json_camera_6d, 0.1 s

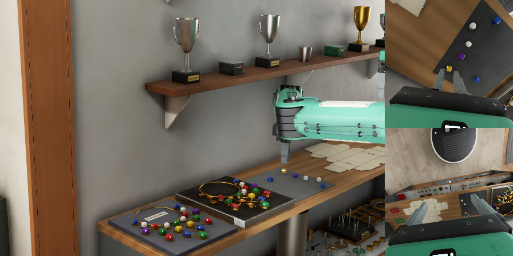R 581 -108 1739, -2 96 27, -71 18 -68, 110. L 304 100 1952, -2 96 27, -35 24 -90, 23. Camera 671, 2 -96 -27
{"right": {"position": [0.581, -0.108, 1.739], "rotation": [0.706, 0.206, -0.678, -0.708, 0.178, -0.683], "gripper": 0.110}, "left": {"position": [0.304, 0.100, 1.952], "rotation": [0.936, 0.115, -0.331, -0.350, 0.243, -0.905], "gripper": 0.023}}

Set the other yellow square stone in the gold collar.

{"right": {"position": [0.581, -0.108, 1.739], "rotation": [0.706, 0.207, -0.678, -0.708, 0.179, -0.683], "gripper": 0.110}, "left": {"position": [0.302, 0.101, 1.951], "rotation": [0.937, 0.114, -0.331, -0.350, 0.243, -0.905], "gripper": 0.023}}
